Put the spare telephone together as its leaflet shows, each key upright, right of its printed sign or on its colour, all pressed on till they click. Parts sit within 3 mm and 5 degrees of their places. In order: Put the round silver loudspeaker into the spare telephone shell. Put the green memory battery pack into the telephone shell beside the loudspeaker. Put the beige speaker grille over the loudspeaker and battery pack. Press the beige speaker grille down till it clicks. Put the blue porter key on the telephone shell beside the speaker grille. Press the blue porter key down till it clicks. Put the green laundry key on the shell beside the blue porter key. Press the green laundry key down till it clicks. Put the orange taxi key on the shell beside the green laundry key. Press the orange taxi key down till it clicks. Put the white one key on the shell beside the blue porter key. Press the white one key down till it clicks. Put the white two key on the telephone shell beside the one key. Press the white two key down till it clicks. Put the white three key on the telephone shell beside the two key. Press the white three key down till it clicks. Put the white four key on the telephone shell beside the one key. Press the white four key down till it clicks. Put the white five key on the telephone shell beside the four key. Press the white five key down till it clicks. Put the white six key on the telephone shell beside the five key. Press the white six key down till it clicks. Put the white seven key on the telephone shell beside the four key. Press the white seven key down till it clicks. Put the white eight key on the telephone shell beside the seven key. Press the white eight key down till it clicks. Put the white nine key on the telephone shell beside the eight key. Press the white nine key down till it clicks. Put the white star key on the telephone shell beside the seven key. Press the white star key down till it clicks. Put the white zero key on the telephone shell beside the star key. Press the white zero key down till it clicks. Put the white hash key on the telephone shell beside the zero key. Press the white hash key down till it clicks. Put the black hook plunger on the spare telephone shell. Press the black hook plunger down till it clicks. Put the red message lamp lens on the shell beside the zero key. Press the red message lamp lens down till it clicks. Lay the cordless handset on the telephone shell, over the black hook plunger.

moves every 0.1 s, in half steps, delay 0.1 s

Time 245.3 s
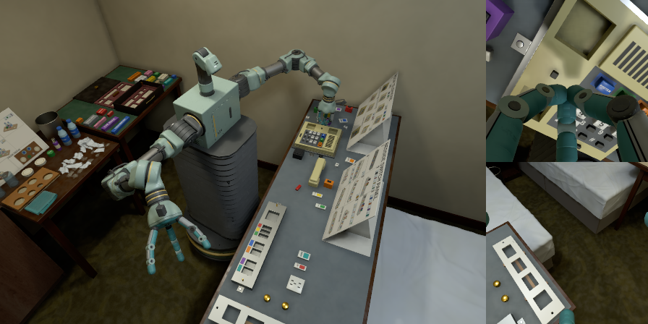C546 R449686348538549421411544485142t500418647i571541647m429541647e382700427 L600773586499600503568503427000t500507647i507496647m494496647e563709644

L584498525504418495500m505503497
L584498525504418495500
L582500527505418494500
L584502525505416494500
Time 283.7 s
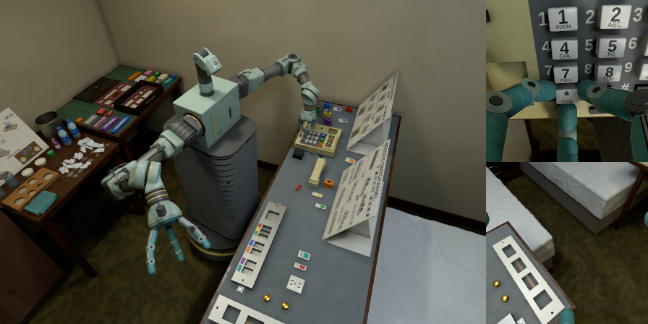C546 R449686348538549421411544485142t500418647i571541647m429541647e382700427 L575783583500600500505500400016t500519646i516490646m491495643e558719651

Lm497498500
hold
Lt500501500m495497502
L499494502i501500500m494496503
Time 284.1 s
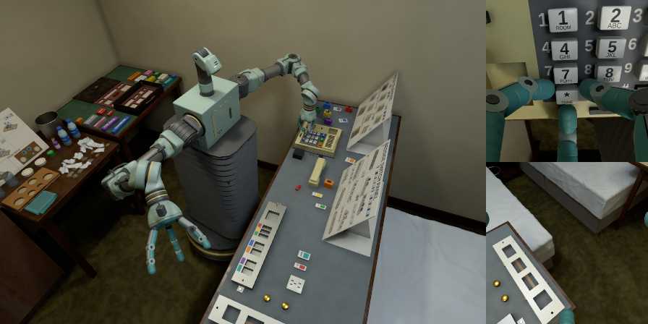C546 R449686348538549421411544485142t500418647i571541647m429541647e382700427 L575783583500600500505500400022t500522646i519489646m487493643e558719651

L499482502t500501500m494496503
L499470502m496497502
L500472503m497498501
hold
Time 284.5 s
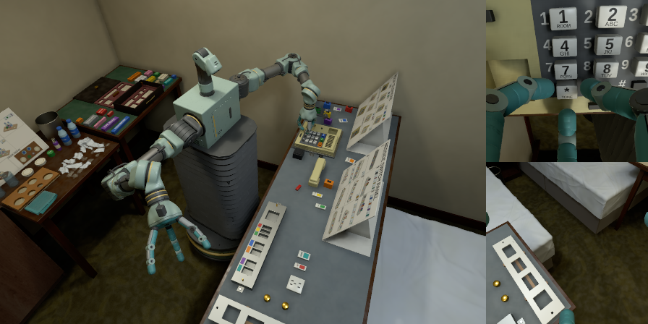C546 R449686348538549421411544485142t500418647i571541647m429541647e382700427 L575780583500600500505500400028t500523646i519489646m481489646e558718651

L499492502
L499496502
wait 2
L500498500t500496500i497502500m504502500
L503498500
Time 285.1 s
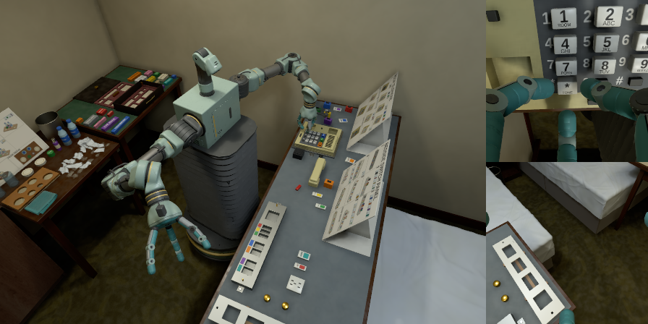C546 R449686348538549421411544485142t500418647i571541647m429541647e382700427 L575779583500600500505500400029t500523646i519489646m480489646e558717651

Lt500496500i497502500
L506498499t500496500i496502500m504502500
L504498498t500496500m504502500
Re504498498 L504498498t500496500i496502500m504502500e505492494
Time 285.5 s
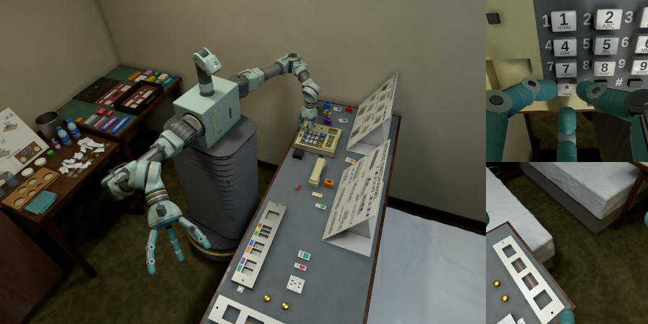C546 R449686348538549421411544485142t500418647i571541647m429541647e382700427 L576779583500600500505500400020t500518646i516491646m484491646e559717651

Lt500496500i496502500m504502500
Lt500496500i496502500m504502500
L499502502t500496500i496502500m504502500
L499508502t500496500i496502500m504503500
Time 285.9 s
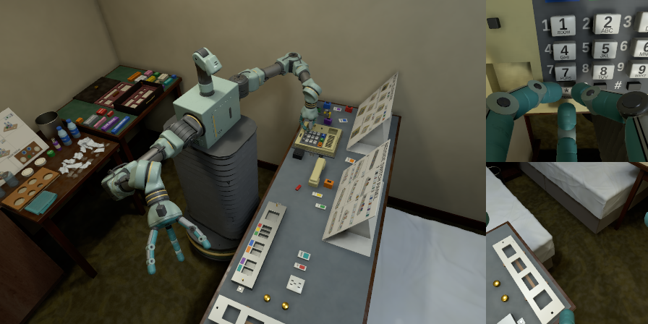C546 R449686348538549421411544485142t500418647i571541647m429541647e382701427 L576779582500600500505500400008t500512646i511494646m489494647e559716650

L499518502t500496500i496502500m504503500
L500522503t500496500i496503500m504503500
L500520503t500496500i496502500m504502500
L500516503t500497500i498502500m502502500
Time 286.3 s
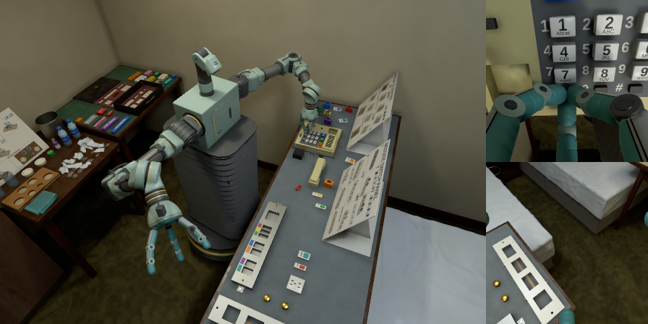C546 R449686348538549421411544485142t500418647i571541647m429541647e382700427 L576781582500600500505500400001t500508647i508495647m493496647e559717650

L500488503t500496498i495503497m505503497
L500460503t500493496i490506494m510506494
L500454503t500492495i489507493m511507493
Lt500492496
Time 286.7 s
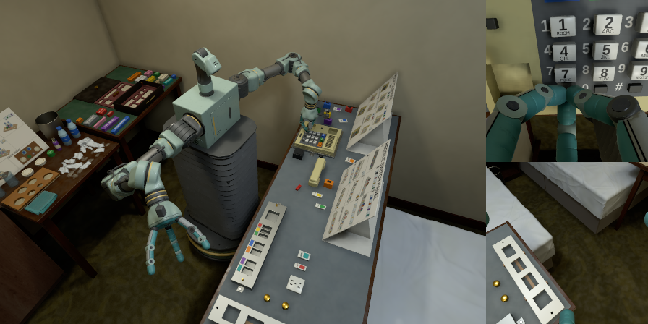C546 R450686348538549421411544485142t500418647i571541647m429541647e382700427 L577778582500600500505500400000t500507646i506496646m494496646e559716650

Li490506494
hold
hold
hold
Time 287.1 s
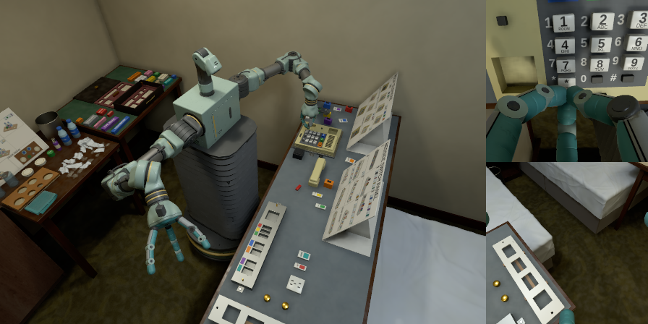C546 R449686348538549421411544485142t500418647i571541647m429541647e382701427 L576775582500600500505500400000t500506646i506496646m494496646e559715651

hold
L504490528500530500500t500495498i494504497m507504497
L507482553500558500500t500501499i499501498m501501498
L512482577500580500500t500511500i508495500m492495500
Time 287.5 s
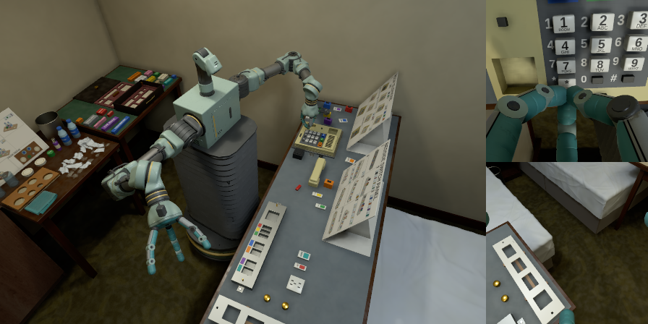C546 R449686348538549421411544485142t500418647i571541647m429541647e382701427 L577775583500600500502500400000t500507647i506496646m494496647e559715651

L515486586500588500500t500517500i514492500m486492500
L517492590500590500500m486492501
L517496590500590500500m491495501
L517498588500590500500m496498500
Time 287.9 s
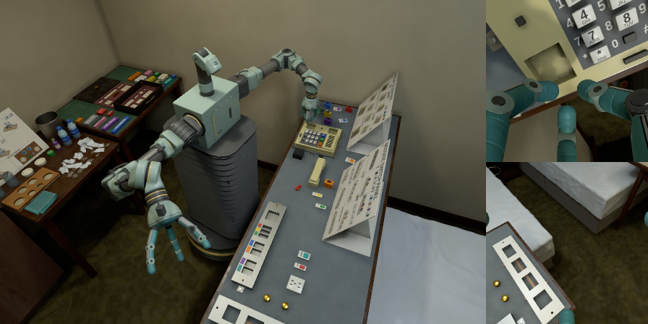C546 R449686348538549421411544485142t500418647i571541647m429541647e382701427 L579772596500600500456500410024t500522647i517490646m483490647e551715660

L513500585500590500500
L513502585500592500500
L513508585500592500500
L515516586500592500500
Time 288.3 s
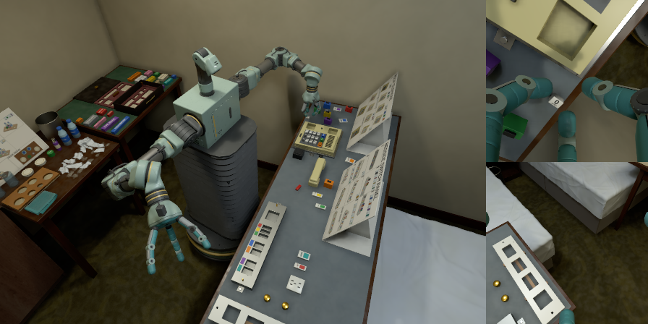C546 R449686348538549421411544485142t500418647i571541647m429541647e382701427 L582773610500600500418500443032t500524647i520488647m479488647e542716668

L514528581500588500500
L510548563500574500500
L506562539501558498500
L503550520501536498500
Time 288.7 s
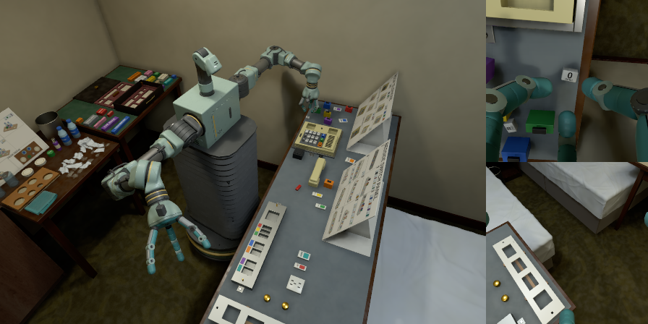C546 R449686348538549421411544485142t500418647i571541647m429541647e382700427 L584778624500600499400500493032t500524647i520488647m479488647e534717674

L500528507
hold
hold
hold
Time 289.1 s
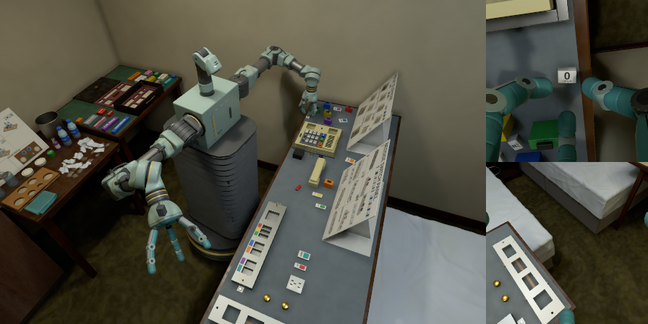C546 R449686348538549421411544485142t500418647i571541647m429541647e382700427 L585784625500600500400500504032t500524647i520488647m479488647e534717674

hold
L497516500500502500500
L498532499500504500500
L498540499
L498534499
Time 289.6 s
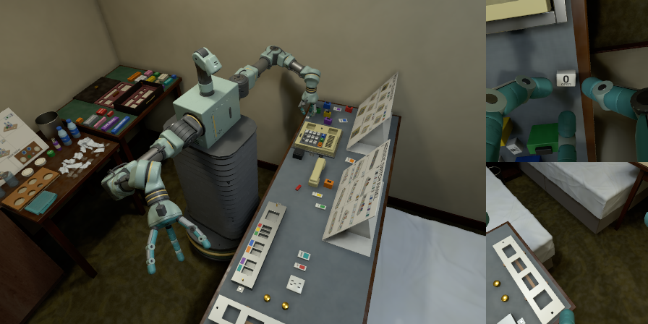C546 R449686348538549421411544485142t500418647i571541647m429541647e382700427 L584787625500600500400500505032t500524647i520488647m479488647e535717673

L497524500
L499514502
L499506502
hold
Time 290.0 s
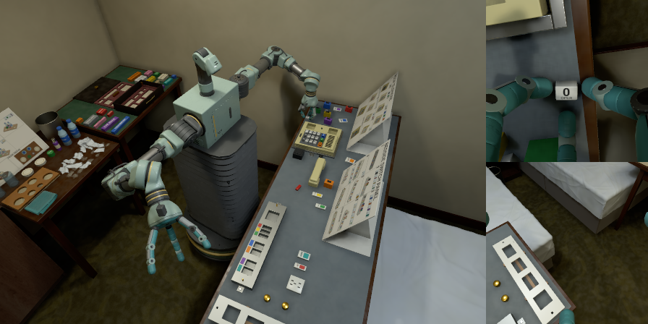C546 R449686348538549421411544485142t500418647i571541647m429541647e382700427 L584791625500600500400500506032t500524647i520488647m479488647e535717673

hold
Lt500496500i497502500m504502500
Lt500488500i490506500m510506500
Lt500488500i490506500m510506500
Lt500497499i498502499m502501499
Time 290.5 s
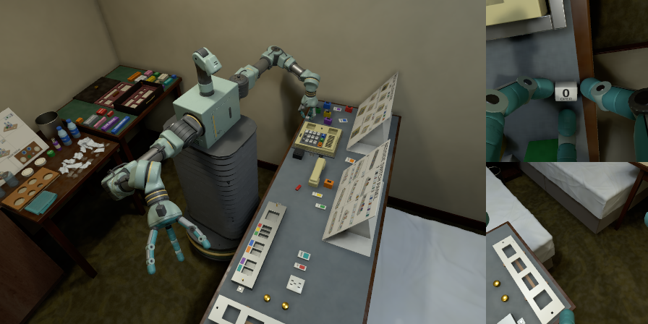C546 R449686348538549421411544485142t500418647i571541647m429541647e382700427 L584791625500600500400500506025t500521647i518489647m482490647e535717673

Lt500497497i495504496m503501497
Lt500494495i491506493m505503495
Li491506495
Lt500492497i493507496m505503498
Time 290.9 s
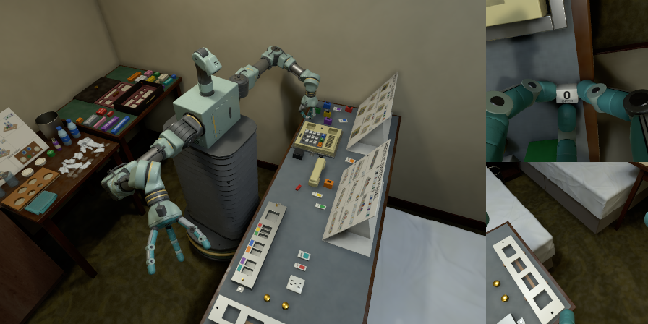C546 R449686348538549421411544485142t500418647i571541647m429541647e382700427 L584791625500600500400500506015t500518646i513489645m490494643e535717673

Li495508497
Li495509497
hold
hold
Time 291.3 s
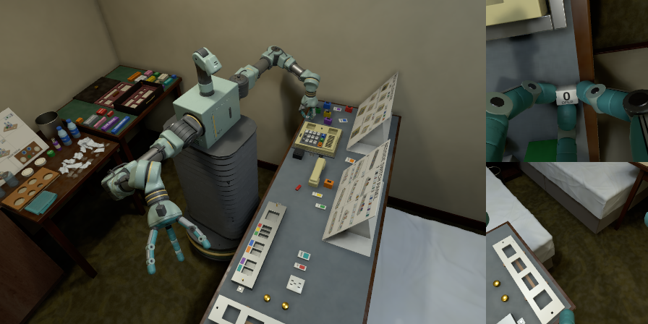C546 R449686348538549421411544485142t500418647i571541647m429541647e382700427 L584791625500600500400500506014t500517646i514489646m491495643e535717673

L499488502
L499472502
L499440502500498500500
Re500498500 L498414496500492500500i494510496e496502502
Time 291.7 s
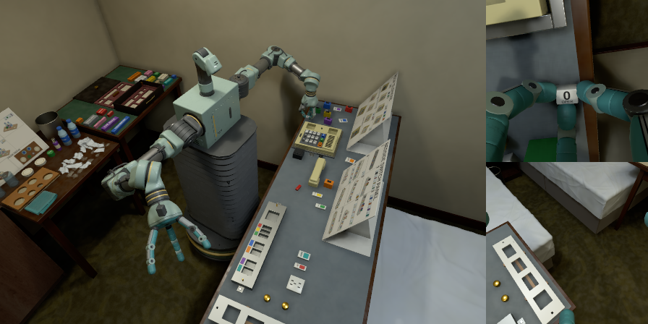C546 R449686348538549421411544485142t500418647i571541647m429541647e382700427 L584790625500600500400500506014t500518646i514490646m492495643e535717673

L492410477500470500500
L487422455500444500500
L481446433500426500500
L475466416500418500500
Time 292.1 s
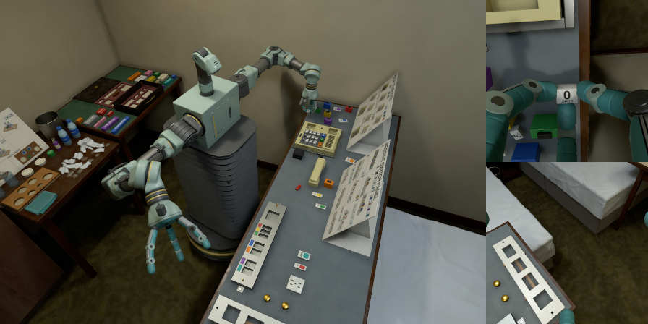C546 R449685348538549421411544485142t500418647i571541647m429541647e382700427 L584777622500600500400500492014t500518646i515491646m492495643e535717673

L474482408500416500500
L471488406500414500500
L471494408499414502500
L473496410497414500500
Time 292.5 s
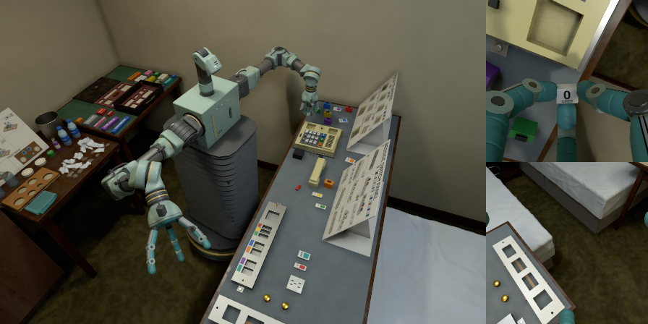C546 R449686348538549421411544485142t500418647i571541647m429541647e382700427 L579772606500600501418501443014t500518646i515491646m492495643e545715665

L473500410497414500500
L474502408498414499500
L473506407500414500500e560496430
L474512408500414500500e560498427
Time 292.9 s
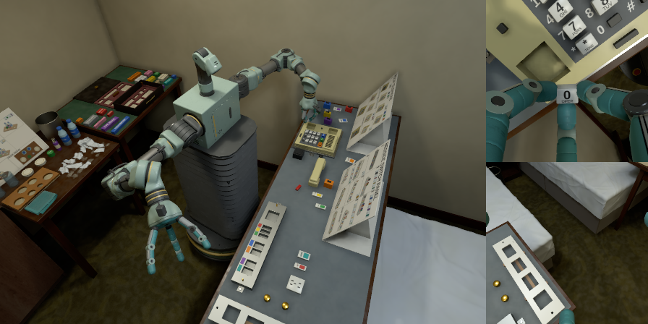C546 R449686348538549421411544485142t500418647i571541647m429541647e382700427 L575773590500600500454500411014t500518646i515491646m492495643e555715656

L475526416500414500500e555506431
L479538432500420500500
L485534456498442499500
L491518478
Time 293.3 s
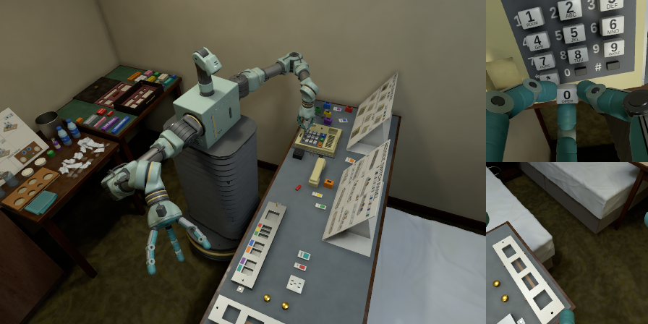C546 R449686348538549421411544485142t500418647i571541647m429541647e382700427 L572776578500600501494501400014t500518646i515491646m492495643e561716647

L495506494497488500500
hold
hold
L500498503
